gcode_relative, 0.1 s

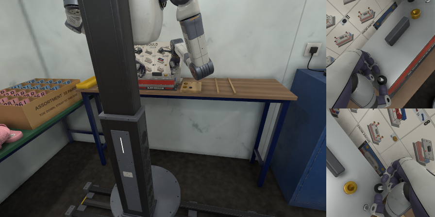R 497 -112 904, -13 -5 -99, 93 34 -14, 15, tips 17 26 107, 17 68 108, 6 44 71, -10 40 62, -21 39 57. L 409 103 904, -23 -6 -97, -92 35 19, 15, tips 18 -26 107, 17 -68 107, 6 -44 71, -10 -40 63, -21 -39 57. Base. Camera -680 -310 1234, 87 21 -45, 21 -98 -5

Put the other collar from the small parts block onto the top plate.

T1 G91 G1 X-4.2 Y-6.7 Z10.8 A0.0 B0.0 C-1.2 S18.0
T1 M100 (thumb) -0.1 -1.2 0.0
T1 M100 (index) 0.0 1.0 0.0
T1 M100 (little) -0.3 -0.7 0.9
T2 G91 G1 X3.2 Y4.9 Z11.2 A0.5 B-0.4 C1.0 S17.9
T2 M100 (thumb) -0.5 1.0 0.1
T2 M100 (index) 0.0 -1.5 0.1
T2 M100 (ring) 0.1 -0.2 1.4
T2 M100 (little) -0.5 -0.1 1.5
